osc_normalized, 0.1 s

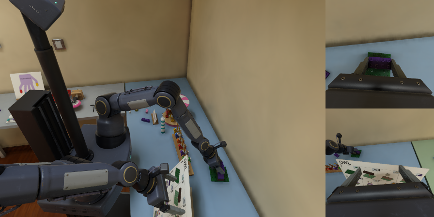R 413 -217 338, 68 18 -71, 25 -97 0, 110. L 649 112 74, 58 3 -81, 5 -100 -1, 63. Base. Camera 405 -586 987, -8 79 -61, 100 9 -1

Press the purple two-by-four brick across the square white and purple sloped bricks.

[0.000, 0.000, 0.000, 0.000, 0.000, 0.000, -1.00, 0.001, 0.004, -0.006, -0.002, 0.007, 0.000, 0.04, 0.000, 0.000, 0.000]
